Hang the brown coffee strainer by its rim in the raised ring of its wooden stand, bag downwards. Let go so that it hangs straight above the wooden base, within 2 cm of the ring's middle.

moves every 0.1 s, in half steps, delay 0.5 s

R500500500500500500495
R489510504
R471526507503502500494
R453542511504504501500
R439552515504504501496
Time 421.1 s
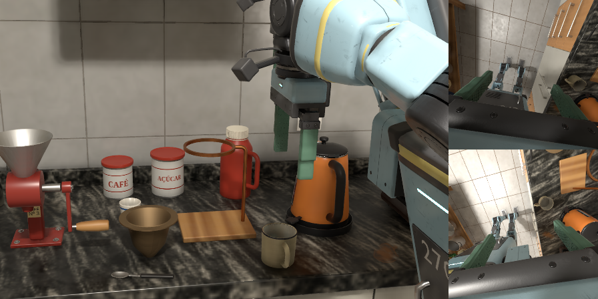C518 R528547506500600501481500598110e577522557 L526565441501600500481500598110e558527374

R431562519504504501500
R425568519504504501494
R422570519504504501500
R421572518506504502495
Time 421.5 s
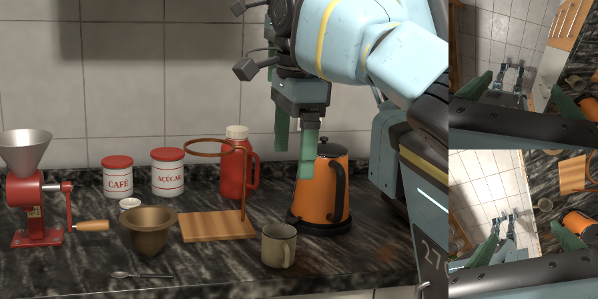C518 R524551508500600502482498598099e576523558 L526565441501600500481500598110e558527374

R421574518506504502500
R422574519506504502495
R424574521506504502500
R424576521506504502495e444536490
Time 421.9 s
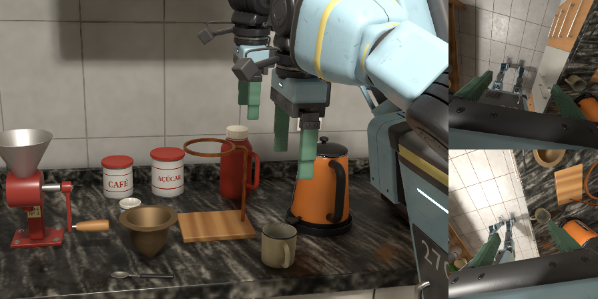C518 R508565511500600505485495599089e567525557 L526565441501600500481500598110e558527374

R426576522504504501500e442542489
R427578520504504501495e445536482
R431576519506504502500e447542483
R436572518505504504495e452546487
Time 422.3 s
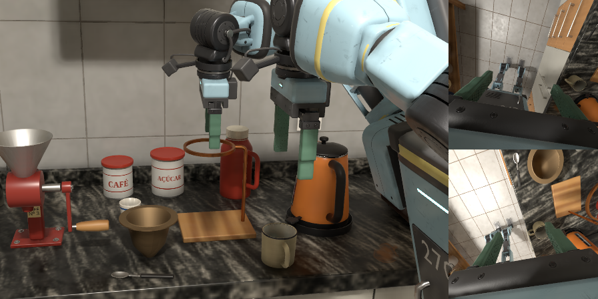C518 R491581516500600510488490599079e556529554 L526565441501600500481500598110e558527374

R444572519503504503500
R448566517503504503495
R456560516506504502500e465536482
R463558514506502502495
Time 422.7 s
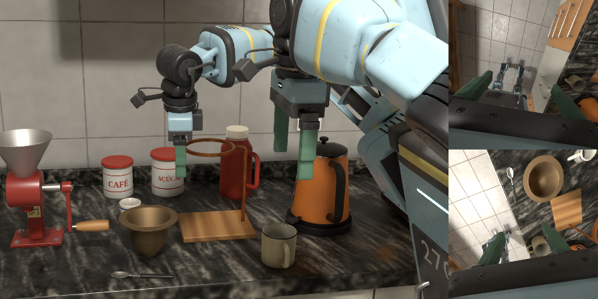C518 R475598520500599514491486599069e544537550 L526565441501600500481500598110e558527374

R471552513503502503500
R478548511503504503495
R484542510
R490538510503502500500
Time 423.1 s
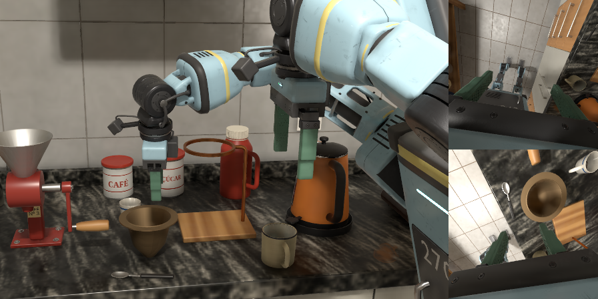C518 R463614525500599517495483598059e534546546 L526565441501600500481500598110e558527374

R497524507503502500500
R500510503
hold
hold
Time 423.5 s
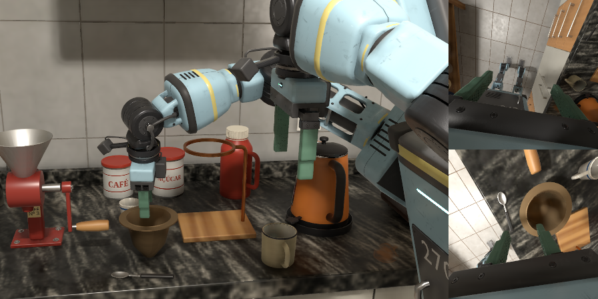C518 R457625527499598520497480598049e528552543 L526565441501600500481500598110e558527374

R500504500500500500497
R496526505
R496548512
R496560515
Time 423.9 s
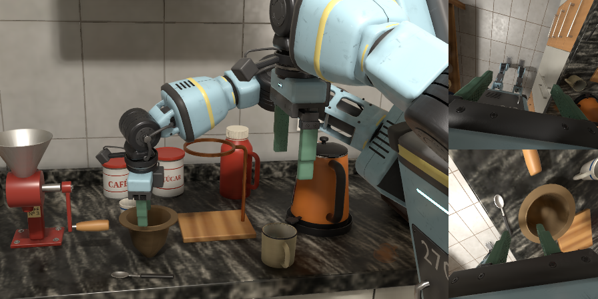C518 R457629529500598522498478598049e527555542 L526565441501600500481500598110e558527374

R496558515502500501495
R498548512
R501532508
R502516504
